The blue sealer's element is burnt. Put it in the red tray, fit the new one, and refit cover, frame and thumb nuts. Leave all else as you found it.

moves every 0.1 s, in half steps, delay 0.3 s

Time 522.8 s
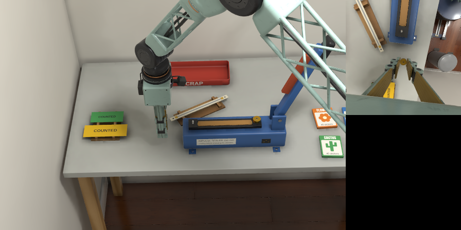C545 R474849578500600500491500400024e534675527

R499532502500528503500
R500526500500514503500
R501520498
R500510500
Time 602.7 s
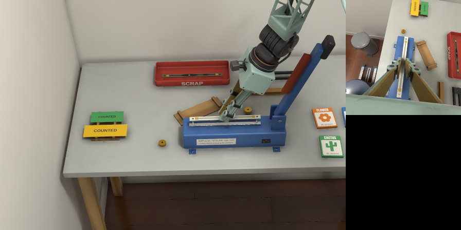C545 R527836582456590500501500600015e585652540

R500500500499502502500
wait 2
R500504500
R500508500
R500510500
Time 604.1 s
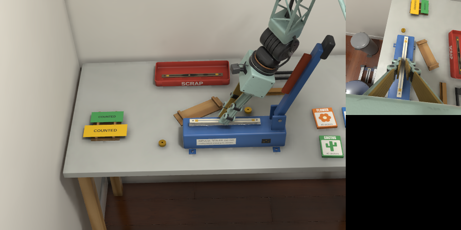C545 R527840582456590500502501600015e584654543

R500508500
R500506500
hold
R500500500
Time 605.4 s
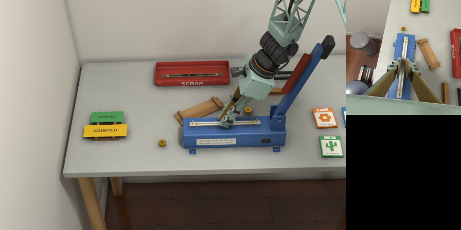C545 R527843582456590500502501600015e583656545

hold
hold
R500498500
R500488500
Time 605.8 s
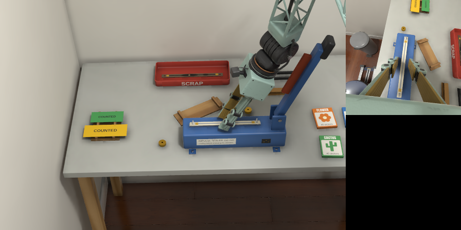C545 R527843582456590500502501600040e583656545

R500476500500500500506
R502466501
R502456507
R505444525
R511438546
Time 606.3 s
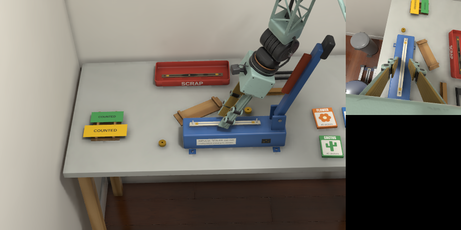C545 R527839582456590500502501600040e584654543

R521456571
R528478590
R536502596
R543518594
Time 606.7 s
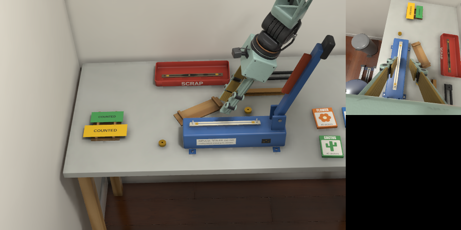C545 R529827589456590500502501600046e589648538

R548530588
R553536582504500501500
R560542575
R564548570
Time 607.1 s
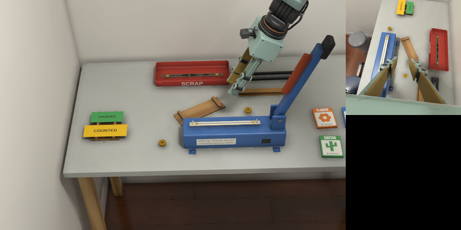C545 R537828610456590499502502600046e596653547

R566552564
R565554556
R562558548
R553558540
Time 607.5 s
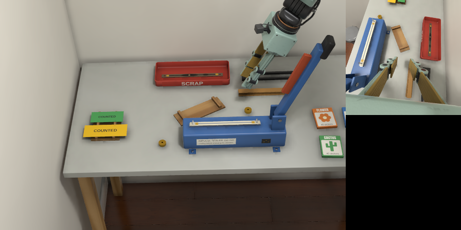C545 R551838626456590499501502600046e604664560

R533546526
R517530511
R504516501
R500506500503500497500
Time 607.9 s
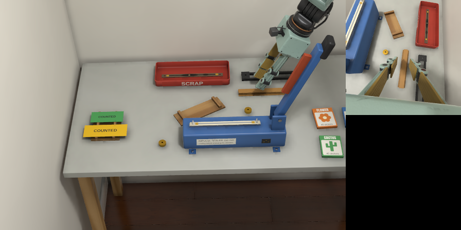C545 R564850636455589499501501600046e612675571

hold
hold
hold
R500508500
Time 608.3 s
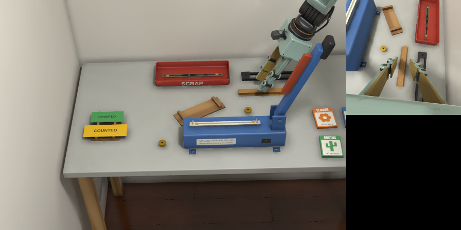C545 R565853637456590500501500600046e613678573

R500516500
R500526500
R502528501
R502526501
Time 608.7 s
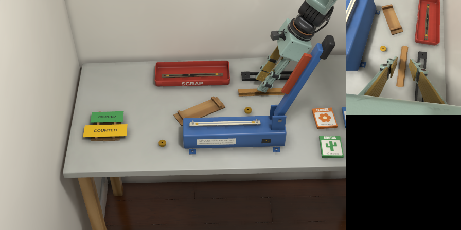C545 R565854637456590500501500600046e612678573

R502520501
hold
hold
hold
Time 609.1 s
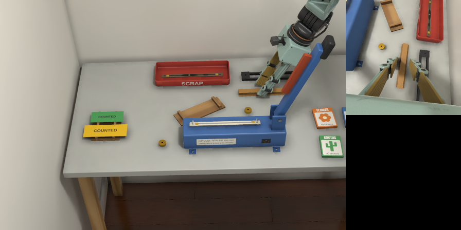C545 R565860637456590500501500600046e612682576

R500500500500500500471
hold
hold
hold
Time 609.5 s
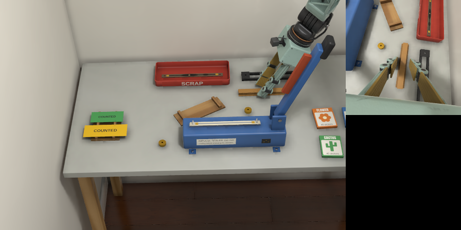C545 R565860637456590500501500600046e612683576

hold
hold
hold
hold
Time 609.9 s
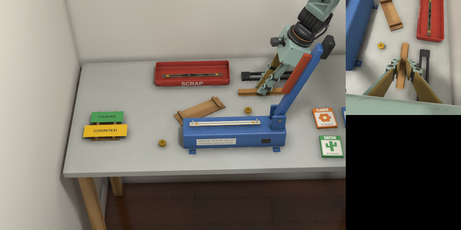C545 R565860637456590500501500600020e612683576

R500490500
R498476499
R490460494
R476450485
R456444468
R440440454
R430444446
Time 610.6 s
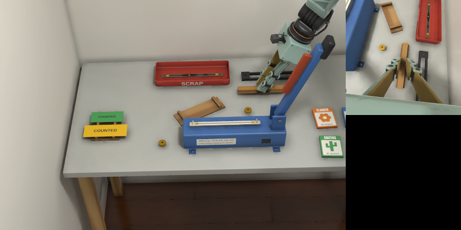C545 R564855636456590501501500600020e612679574

R431452439
R433458430
R437462426
R443466419
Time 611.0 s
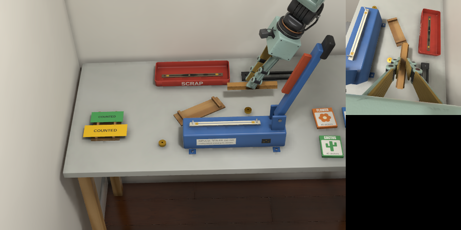C545 R552843627456590501502499600020e605668564

R448472416
R453476410
R459484407
R465498405
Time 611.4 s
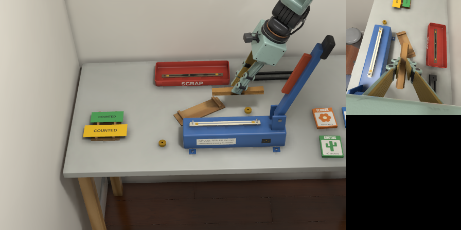C545 R538834611457590502502499600020e596657551

R473510414
R484524439
R492532469
R498532490
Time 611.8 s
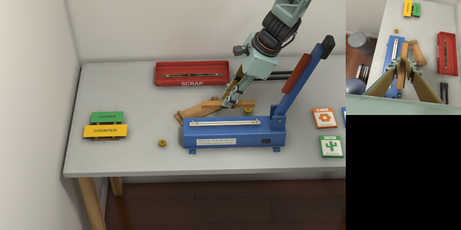C545 R529831591457590502502499600020e589650540

R501526498497500500500
hold
R500504500
hold
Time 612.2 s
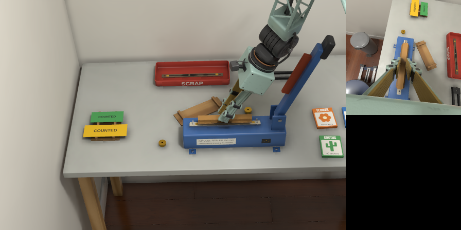C545 R527837582456590501502499600020e584652540

R500500500
hold
hold
hold
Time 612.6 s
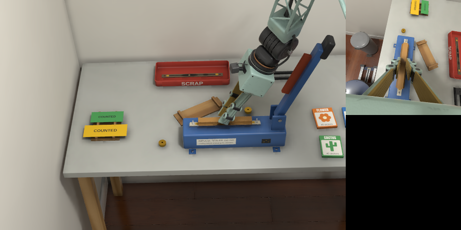C545 R527838582456590501502500600020e584653542

R500500500502500501500
hold
hold
hold
R500504500
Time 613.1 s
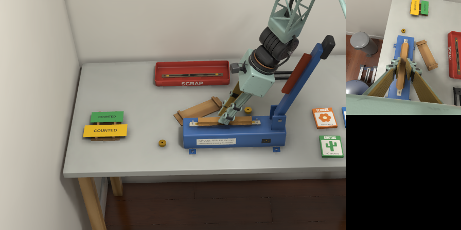C545 R527838582456590501502500600020e584653542

R500510500
R500512500
R500510500
R500510500
R500512500
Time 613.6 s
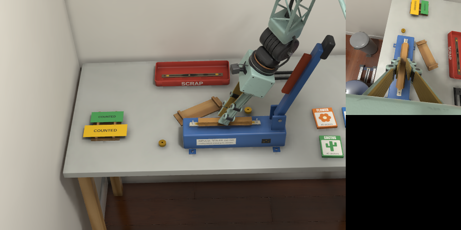C545 R527839582456590501502499600020e584654542

R500510500
R500508500
hold
R500502500
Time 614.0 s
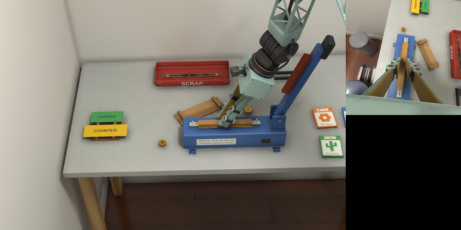C545 R527842582456590501502500600020e583655544

R500500500
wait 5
R500500500500500500526
hold
hold
hold
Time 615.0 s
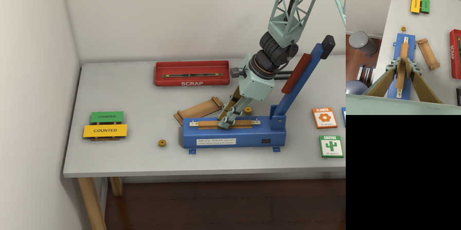C545 R527843582456590501502500600020e583656544

hold
hold
R500494500
R500484500
